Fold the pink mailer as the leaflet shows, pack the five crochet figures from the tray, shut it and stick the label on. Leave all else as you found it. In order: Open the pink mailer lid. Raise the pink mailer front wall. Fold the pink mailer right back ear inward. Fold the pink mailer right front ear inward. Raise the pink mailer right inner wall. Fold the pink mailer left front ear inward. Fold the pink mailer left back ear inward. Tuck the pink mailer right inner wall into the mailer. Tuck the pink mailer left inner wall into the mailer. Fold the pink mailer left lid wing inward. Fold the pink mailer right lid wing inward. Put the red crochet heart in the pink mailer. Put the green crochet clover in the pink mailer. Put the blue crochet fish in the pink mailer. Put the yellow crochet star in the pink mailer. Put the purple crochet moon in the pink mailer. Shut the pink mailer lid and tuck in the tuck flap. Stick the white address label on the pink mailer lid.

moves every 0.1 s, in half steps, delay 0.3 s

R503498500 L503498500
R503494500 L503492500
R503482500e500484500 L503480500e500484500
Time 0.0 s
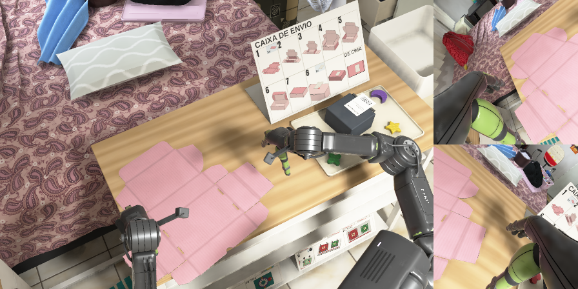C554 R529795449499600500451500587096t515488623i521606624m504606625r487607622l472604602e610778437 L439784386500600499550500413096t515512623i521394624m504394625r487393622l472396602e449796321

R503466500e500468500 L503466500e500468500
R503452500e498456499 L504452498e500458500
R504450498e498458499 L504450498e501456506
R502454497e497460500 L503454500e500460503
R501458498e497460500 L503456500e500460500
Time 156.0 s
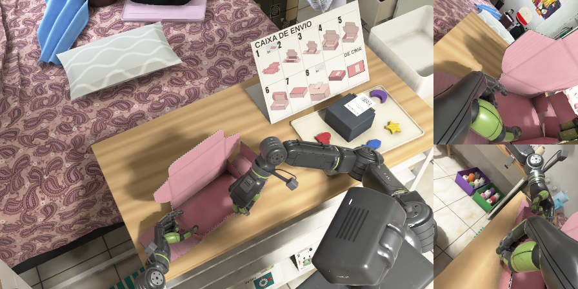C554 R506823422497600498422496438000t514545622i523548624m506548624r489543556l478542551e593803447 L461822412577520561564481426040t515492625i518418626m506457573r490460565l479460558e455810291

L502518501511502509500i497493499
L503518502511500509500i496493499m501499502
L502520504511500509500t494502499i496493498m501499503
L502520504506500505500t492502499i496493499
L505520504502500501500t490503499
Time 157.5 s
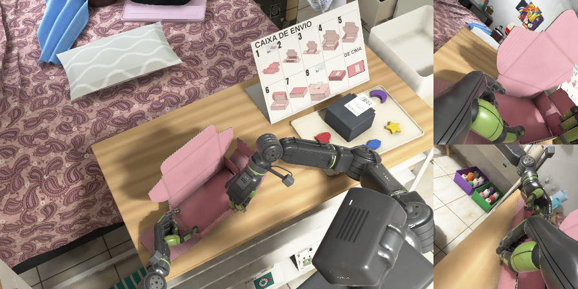C554 R503823424497600498422496438000t514545622i523548624m506548624r489543556l478542551e591802447 L460822413574520564566499425045t521494624i515412625m506456575r490460566l479461559e461817291

Lt480501498
Lt479502498i498498500
Lt479502497
R499500504 L509522505t478502497
R496500505 L512522507i499499499m501500500
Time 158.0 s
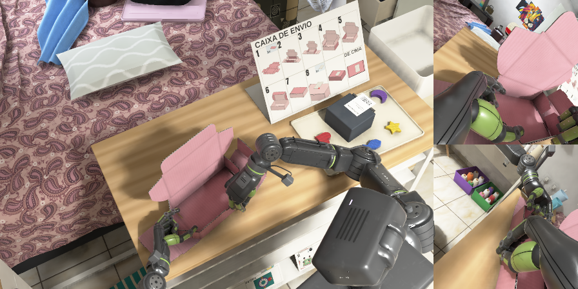C554 R503824425497600498422496438000t514545622i523548624m506548624r489543556l478542551e591802447 L460822413574520564566498425045t519493625i515411625m506456575r490460566l479461559e460817291

R495500506 L517520508
R495500506 L518520509t479502497i500499499
R497498508 L517522508t479503497
Ri495485492 Li500499500
L512524504i500499500
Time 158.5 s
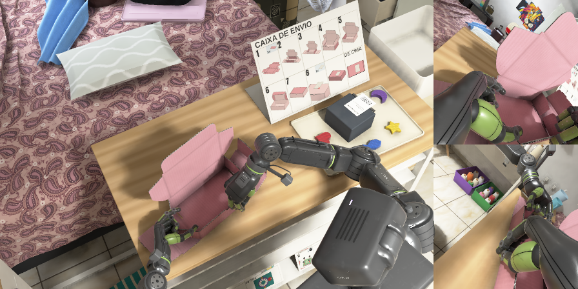C554 R503824426497600498422496438000t514545622i523548624m506548624r489543556l478542551e590802447 L461822414574520564566498425042t517492624i514412625m507456574r490460566l479461559e460817292

Lt481506497m499499501
Ri494486493 Lm499500501
Ri494486493 Lt481507497
Rt505529483i494486493 Lt482507497
hold
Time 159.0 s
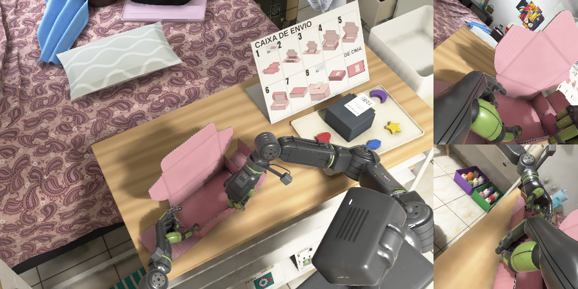C554 R502824426497600498422496437000t515546622i524547624m506548624r489543556l478542551e590802447 L462822415574520564566498425042t517491624i516413625m506456574r490460566l479461559e460817292

Li498498500
R508472509499498502500 Lt483507498
R524432518495496506500i495485492 Lt483506498
R530408536491496511500 Lt484505498
R528408552487498513500 Li497499499m501500500
R524424574486500515500i495484492 Lt484502498
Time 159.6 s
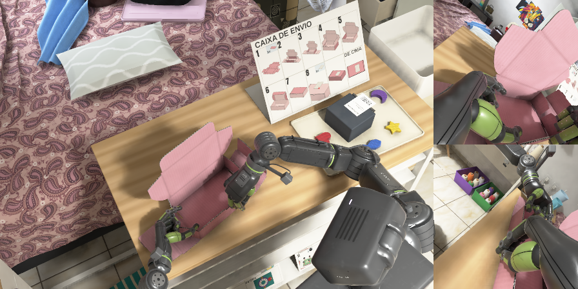C554 R503822426497600498423496437000t515546622i524548625m506548624r489543556l478542551e590801447 L461822415574520564566498425043t517493624i516413626m506456575r490460566l479461559e460817293

R519448593486500515500
R516464603486500515500e513478510 Lt484500498
R517472606486500515500 Lt485500498m500500499
R525478605488502516500 Lt485499498
R537488602488506516500
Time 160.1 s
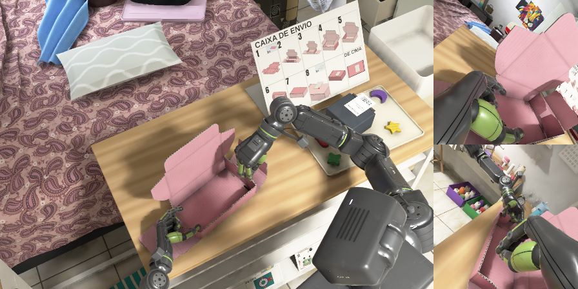C554 R509801442484598488425480437000t515547622i524548624m506548624r489543556l478542551e595794451 L462822415574520564566498425045t518496624i515414625m507456575r490460566l479461559e460817292

R533496576491506511500 Lt485499499i497497500m499500500
R516500535 Lt485498499i497496500
R501500506500500500500
Lt486498499r499500500
hold
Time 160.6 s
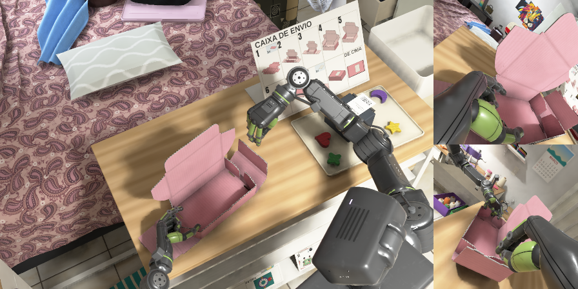C554 R516796468470593477427463442000t515547622i524547624m506548624r489543556l478542551e597790453 L462822415574520564566498425044t518495624i515414625m506456574r490460566l479461559e460817292

Lt486498498
hold
R498500499 Lt486499499r501500500
Lt485500499m501501500
Lt486500500i498498499
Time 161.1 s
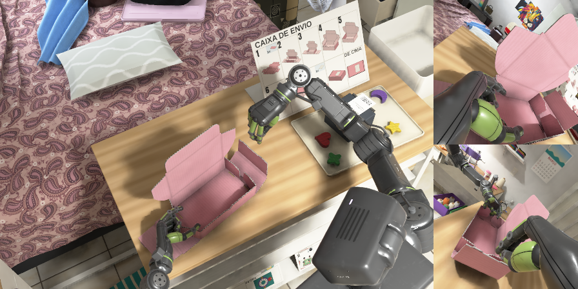C554 R516796468470593477427463442000t515547622i524547624m506548624r489543556l478542551e597789453 L462822415574520564566499425043t519493624i515413626m506456574r489460566l478461559e460817292

Lt486500499
R499500502
L504520501t486501499
Rt504527485i495487494 Li498496499
Rt503516493i498500500m498484486 Lt486502499
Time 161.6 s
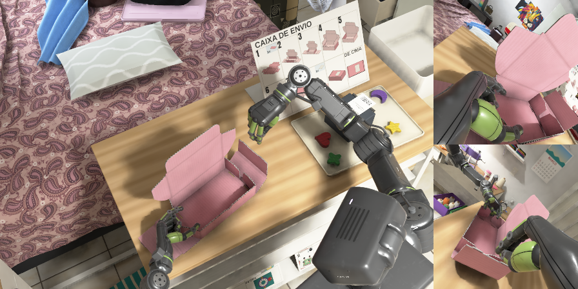C554 R516796468470593477427463442000t515547622i524547624m506548624r489543556l478542551e597790453 L462822415574520564566499425041t519491624i515414626m507457574r490460566l479461559e460817292

Rt501489504i499524505m499486475r500499502l500500501 Li498495499m500499500
Rt498462505i495546502m500490460r501498505l500500503
Rt497447501i492551497m501498460r500499506l501497504 Lt486502499m499499500
Rt498461500i494529496m501507477r500498507l501498507 Lt486503499i498495499
Rt501473495i496517495m501505492
Rt501487497i498508497m500502497r500498503 Li497495499
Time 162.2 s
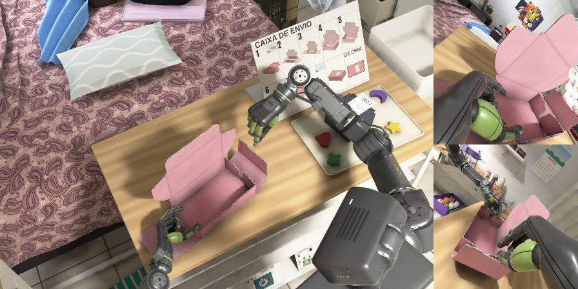C554 R516796468470593477427463442000t517543624i524561628m505537608r490543557l478542551e597790453 L462822415574520564566499425041t519491624i515414625m507457574r490460566l479461559e460817292

Rm500502497r500500502
Lm500501500
Lt486503499
Li497495500m501501500
hold
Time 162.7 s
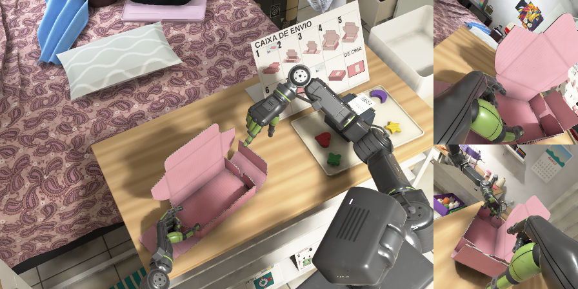C554 R516796468470593477427463442067t515490624i516601625m506542576r490540565l478539559e597790453 L462822415574520564566499425043t518493624i515414625m506456574r490460566l479461559e460817292

hold
Lt487502498
hold
Lm500499500
hold
Lt487501499i498497499
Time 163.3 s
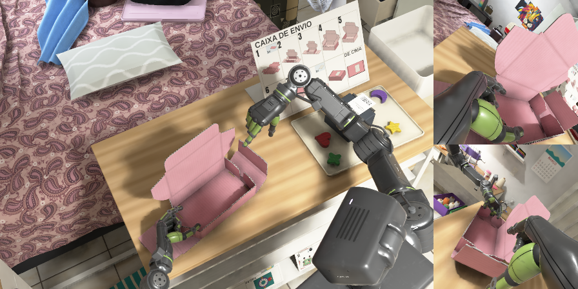C554 R516796468470593477427463442069t515488623i515601625m506543574r490540566l478540559e597790453 L462822415574520564566499425044t518494624i515412626m507457574r490460566l479461559e460817292

hold
hold
Li497497499
hold
Lm499500500
Lt487500499i497497499
hold
hold
Lm500500501
Lt488500499
Li498497499
Lm501500500
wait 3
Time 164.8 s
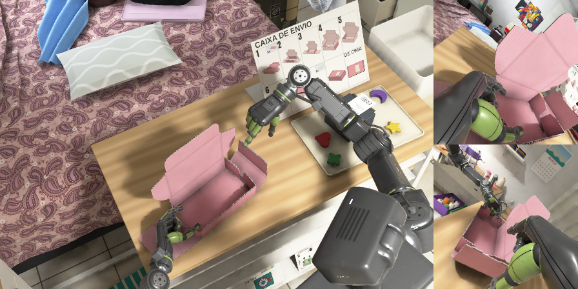C554 R516796468470593477427463442069t515488623i515601625m506543574r490540566l478540559e597790453 L462822415574520564566499425043t519493624i515413625m506456575r490460566l479461559e460817292

R519528522t500514501i500492500 L503522502
R535556542499502502500t500516501i500489500 L500522503
R530568536496502505500t500514501
R512564517495500506500t500512500i500490500 Li497495500
R499562504494500508500t500513500i500488500 Li497494500
R491556495494500508500t500512500i500488500
R476540482494498508500t500501500i500500499
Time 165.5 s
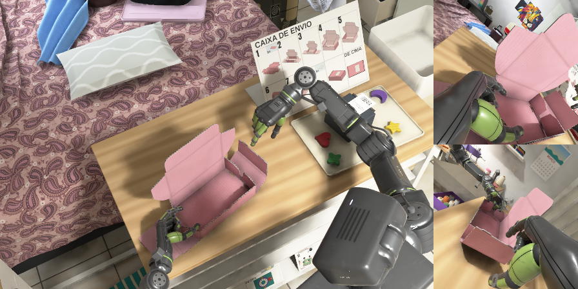C554 R522805474468592476428461443049t515503624i515590625m506543574r490540566l478540559e600793452 L462822415574520564566499425042t519493624i515415625m506457574r490460566l479461559e460817293

R465524470494498508500t500508499i500493499m500500499r500500499e490518493
R458514465492498507500t500502500i500496500m500500501r500500501 Li497495499
R457508464494498508500t500503500r500500501 Lm499500500
R454502465493498510500t500506500i500494500m501500500r500500499
R456498466490496513500t501517497i501484497m500500497r500500497l500500498 Li497495498
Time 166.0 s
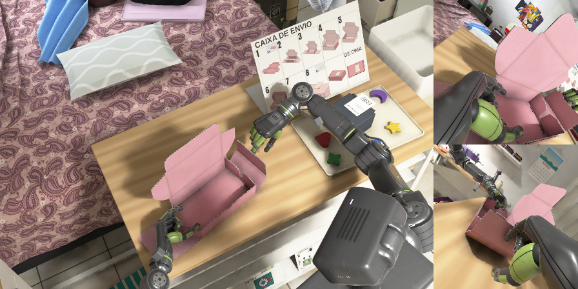C554 R519817472463588471431453445033t515514625i515580625m506543574r490540566l478540559e599800449 L462822415574520564566499425042t519493624i515414626m507457574r490460566l479461559e460817293

R457498467484498518500t500499500i499502500m500500499r500500499l500500501
R459502468481500521500t500494500m500500501r500500501 Li497494498
R462504471485500519500i499514502l501500501
R465506473i500510501 Lt487502499m501500500
R475504483506500492500 Li496493499
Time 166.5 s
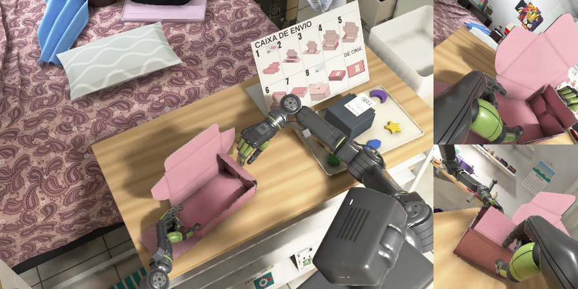C554 R506817461453580462439440449011t515528623i516564624m506543572r490540564l478540558e593805445 L462822415574520564566499425042t519492624i515415625m506457574r490460566l479461559e460817293

R485504491517500478500 L503522502i496492499
R489506494522500471500t500507500i500496500
R489508494523500470500t501510499i501491499m500500498r500500498l500500499
R489508494525500471500m500500497l500500498
R491512495525500471500r500500497 Li497492499
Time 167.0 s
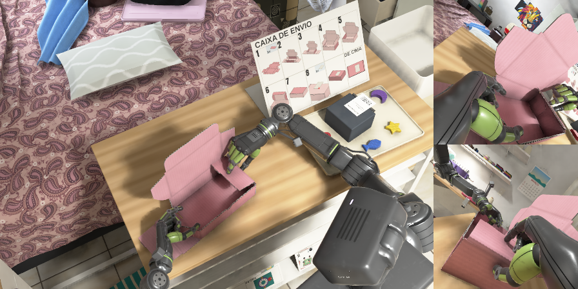C554 R499818455451577460441436450030t515517624i515579625m507543574r490540566l479539559e590807443 L462822415574520564566499425042t519493624i515414625m506457574r490460566l479461559e460817293

R491516495525500471500m500500498r500501498l500500498
R492520497522500471500m500500498e486470512
R494516498515500481500t500507500r500501499
Ri500499500r500500499l500500499
Rm500500498r500500498
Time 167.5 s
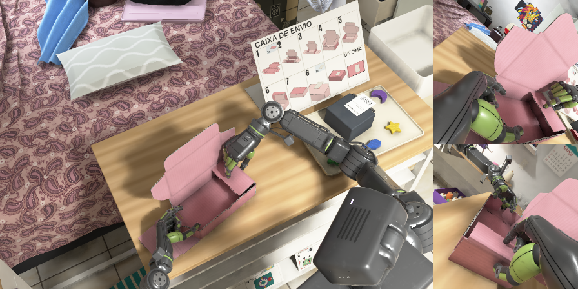C554 R498820454476595481427469439023t515520624i516573625m507543571r490540563l479540557e587800447 L462822415574521564566500425043t519493624i515413626m506456574r490460566l479461559e460817293

Ri500499500m500500497r500500497l501501498 Li498493499
Rt501508499i500498500
R502508504t501511498i500496500r500501499
R506510505497500500500t501512498i500495500
R510510507496500502500t501514497i501490498
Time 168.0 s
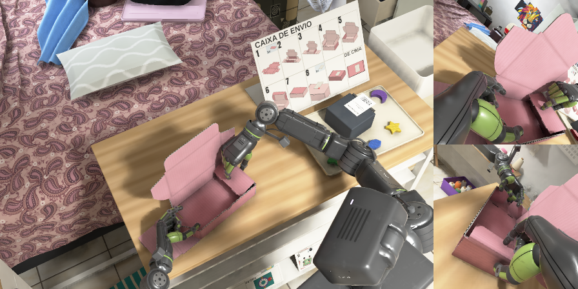C554 R498822454483598487425479437022t515521624i516572624m507544568r490541561l478540555e586797448 L462822415574521564566500425043t519493624i515413626m506456574r490460566l479461559e460817293

R510510507t501513498i501488498 Li497494498
R511510506498500503500t502512498i502488497
R511510506t502510498i501489498 Lt488503499m499500500
R506516505t503511498i501488497m500501500
R503522502498500499500t503511497i501488497m500501499r500500499l500500499 Lt488502500
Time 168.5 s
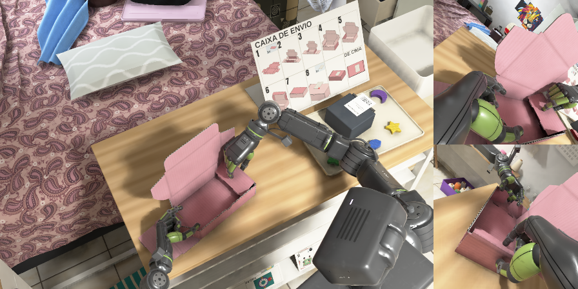C554 R500823455482597486425477438011t514529623i516568624m507543567r490542560l479541554e588798448 L462822415574520564566499425043t519493624i515413626m506457574r490460566l479461559e460817293

R502526501t503511497i502488496
R500532500t502509498i501490497m500501498r499501498l500500498
R498534499t502503500i501494499m500501497r499501498
R497534498t501502500i500497500r500501498l500501498 Lm501500499
R495534496t500500501i500500501 Lt487503498i496494499
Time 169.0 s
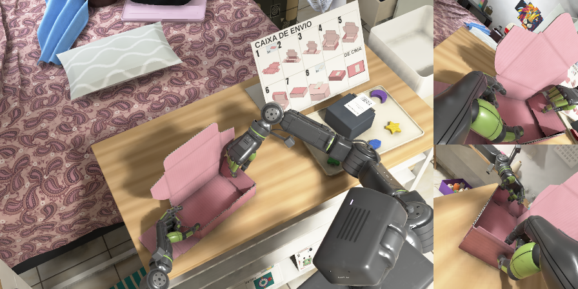C554 R501824456480597485426475438003t515536622i516563624m507544566r490542559l479541554e589799448 L462822415574520564566499425043t519493625i516413625m505456575r490460566l479461559e460817293

R495534496t500500501i500501500m500498502l500501500
Rt500501500i500502500m500498505r500499502l500499502
Rt501501500i500502501m500498507r500499503l501499503 Lt488504498
Rt500501500i499502501m500498509r500499504l501499503
Ri500502501r500499503l501499503 Lt488504499
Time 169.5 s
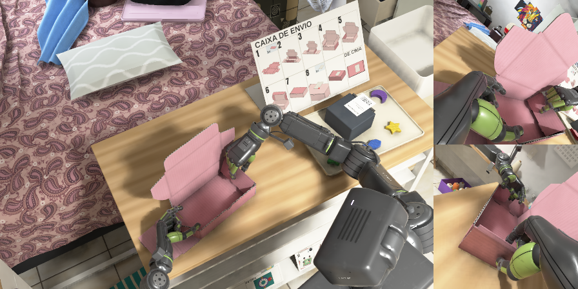C554 R500826456479597486426475438010t515530624i516564624m507546560r490543557l478542552e589800447 L462822415574520564565499424043t519492625i515413625m506456574r490460566l479461559e460817293

Rt500501500m499499510r500499503 Li497495499
Rl500499502
Rm499500510r500500502 Lt488502499
R500532500t500503499i500498499m500500510l500500502
R502524501503500490500t501510497i501491497m500500509l500501500
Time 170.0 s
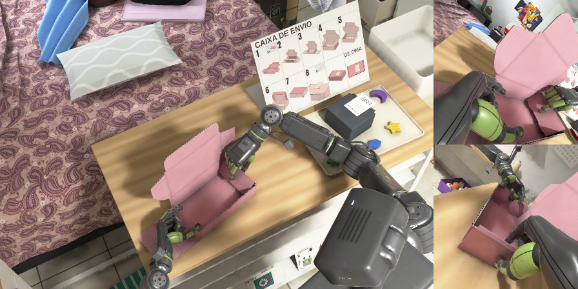C554 R500826456479597486426475438012t515529625i515567625m507544562r490541562l479540556e589800447 L462822415574521564565499424045t519494624i515413625m506456574r490460566l479461559e460817293

R503518502507500485500t502517495i502484495m500501506r500500498l500501498
R503512502507500485500t502520493i503481494m500501503r500500497 Lt488501499
R503508502505500486500m500501501l501501498 Li498495499
R502508501503500490500t502518494m500501500r500500497l501501498 Lm500500501
Rl500501498
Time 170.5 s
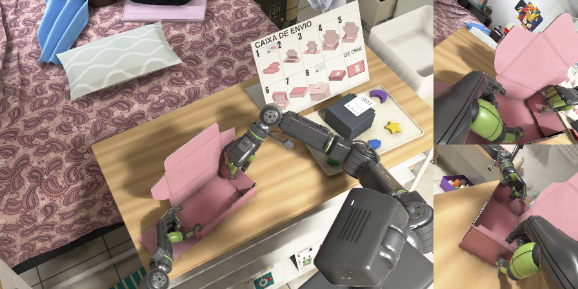C554 R500826456482598489425479437006t515532623i516563624m506543564r490541563l479540557e588799448 L462822415574520564566499424044t518494624i515413625m506456574r490460566l479461559e460817293

Rr500500497l500500498
Rt502518494i501487496m500499500l500500498 Lt488500499
Rm500500499r499501498
hold
Rt503518493l500501499
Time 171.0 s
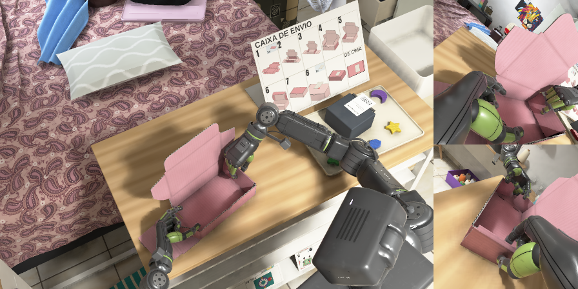C554 R501826456488599492424486437003t515535623i517560623m506545563r491541559l479541553e587798448 L462822415574520564566499425044t519494624i515414625m506457574r490460566l479461559e460817293

Rt503514495i502490497r500501499 Lm501500501
R502516501t502510497i501494499 Lt488500499
R502522501t502507498i500497499r500501499l500500499
R502530501t502505499i500499500m500499501r500501499
R503536502t502504499 Lt488500499
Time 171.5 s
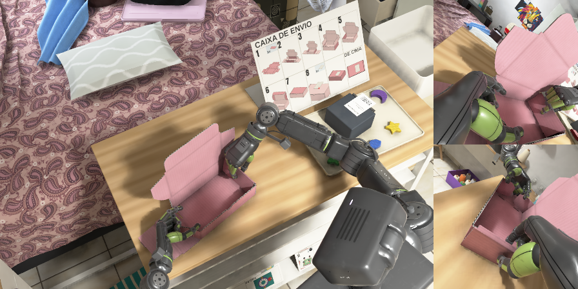C554 R501826456488599492424486437003t515535623i516560624m506546562r490542557l478542551e587798448 L462822415574520564566499425043t519494624i515414625m506457575r490460566l479461559e460817293

R503540502t500503499i500499500 Lm500499500
R503542502t500503499i500499500m500499504r500500501l501499501
R505542504m500499505r500499502l501499502
Rt500504499i501500500m500499506 Lt488501499m499500499
Rm500499507r500499502l500500502 Lr499500500
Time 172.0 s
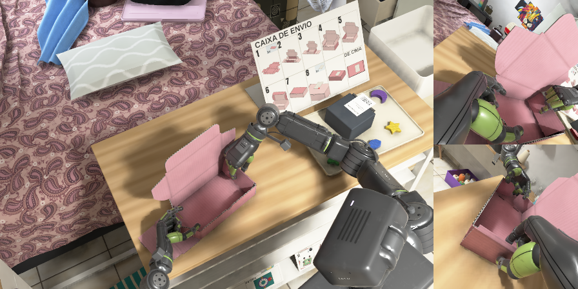C554 R500826456487599493424485437006t515532624i516561624m506546560r490543556l478542551e587798448 L462822415574520564565499424043t519492624i515413625m507456575r490460566l479461559e460817293

Ri500500499 Li497494499
Rt500503500i499500500r500500502l500499501
Rm500499508
Rl501499501
hold
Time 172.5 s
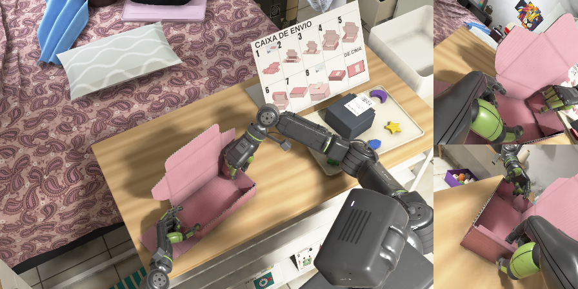C554 R500826456487599493424485437007t515532624i516563624m507545559r490542559l478541553e587798448 L462822415574520564565499424043t519492624i515413625m506456574r490460566l478461559e460817293

hold
Lt488502499m500501500
Li498496499
hold
Lm501500500
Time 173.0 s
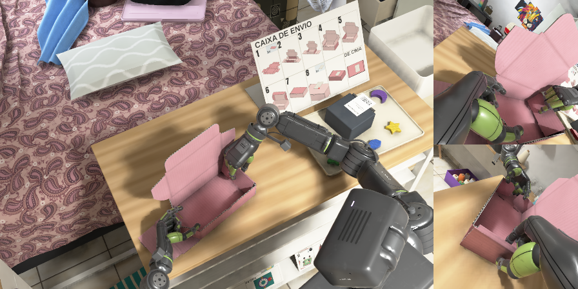C554 R500826456486599493424485437008t515532624i515563625m507545560r490542560l479540554e587798448 L462822415574520564566499424043t519492624i515413625m506456574r490460566l478461559e460817293

Li497495500
hold
Lr501500500
hold
R505530504 Li498497499
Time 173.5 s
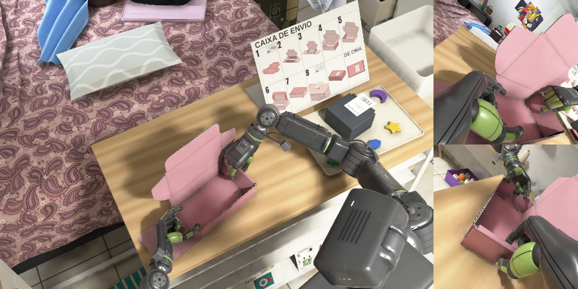C554 R500827456487599493424485437008t515531625i515563625m507545561r490542560l479540554e587798448 L462822415574520564566499425043t519493624i515413626m506457574r490460566l478461559e460817293

R503518502498500493500 Lt487502500
R502504501500500493500 Li498497498
R500494500502500491500t501505499i501498500
R498490499503500492500 Lt487500499m499499501
R497492500502500494500i500497499m500500503
Li497493499
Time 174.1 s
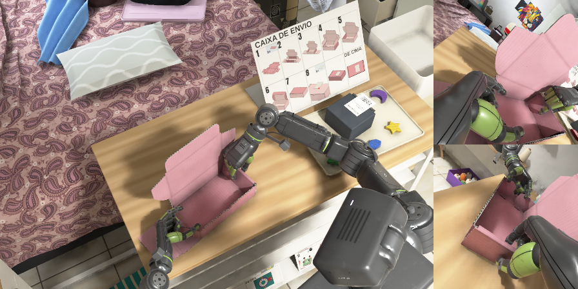C554 R501827456489599493424487436007t515532625i515563625m507544564r490542560l479540554e587798448 L462822415574520564566499425043t519494625i515414626m507457574r491460566l479461559e460817293

hold
Lt487501498
Li496494499
Rt500505499i500497500r500500501
Rt501513496i502489497 Lt487502499i496493499m500500499
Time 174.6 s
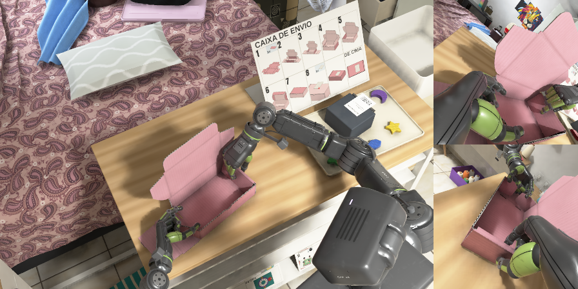C554 R501825455493600495423491436006t515532624i515563625m507544567r490542560l479540554e586796449 L462822415574520564566499425043t519493625i516414625m506456575r491460566l479461559e460817293

Rt502522492i503480493m499500500r500500499
Rt503528488i504476489m500501498r500500498l500501498
Rt503528488i503484493m500500497r500501497 Li496494499m501501500
Rt503528488i501485493m500500497l500501498
Ri499484493r499501498l500501498
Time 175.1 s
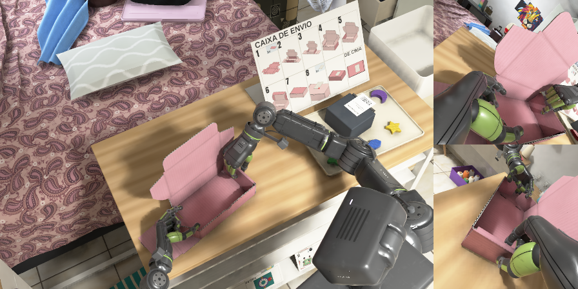C554 R501825456493600495423491436003t515534624i516559624m507544568r490542561l479540555e586796449 L462822415574520564566499425043t519493624i515413625m506456575r491460566l479461559e460817293

Rt503527488m500501498r499501498
Rt504526488i502483492 Lm500500499
Ri494482491
hold
Rt500525489 Lt487501499
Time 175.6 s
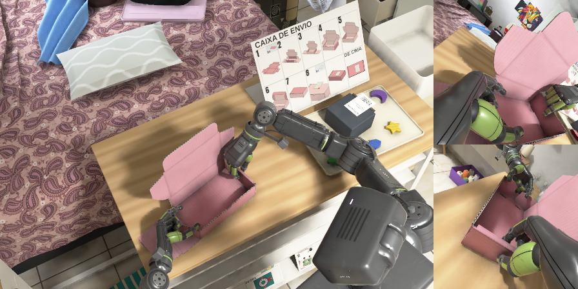C554 R501825456493600495423492437000t516537624i522555624m506544564r490543557l478541552e586796449 L462822415574521564566499425043t519493624i515413626m507457575r491460566l479461559e460817293

R498506499499500502500t501520492i495486494 Li496494498
R497514500498500503500t502517494i495489495
R497518500498498503500t503515495i496492497
R497522500t505513496i499494498
R497528500t505512496i500496499
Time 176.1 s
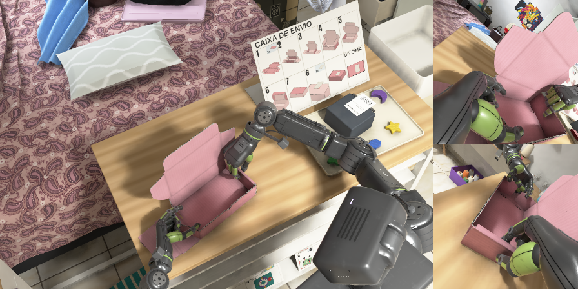C554 R501825456493600495423491437000t517537624i522555624m507545563r490543556l478542551e586796449 L462822415574520564566499424043t519493624i515414626m506456574r491460566l479461559e460817293

R497534500t504512496i500497498
R497538500t500511497i501495498
R497538500t500511497 Lm499501500
R497538500i501496499 L500522503i497494499
Rt500512496
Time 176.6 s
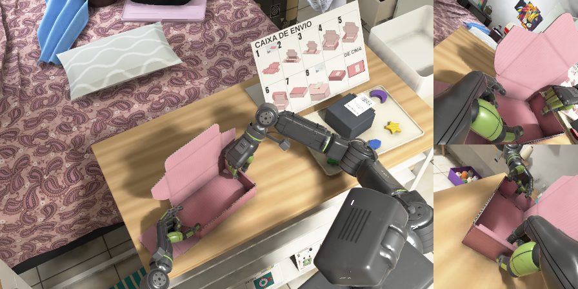C554 R501827456490599495424489436000t516536624i516556624m507546561r490543556l478542551e587797448 L462822415574521564565499424043t519493624i515413625m506456574r491460566l479461559e460817293

Rt500512496
hold
Ri500498499
Li498496500
Ri500497499 Lm501500501
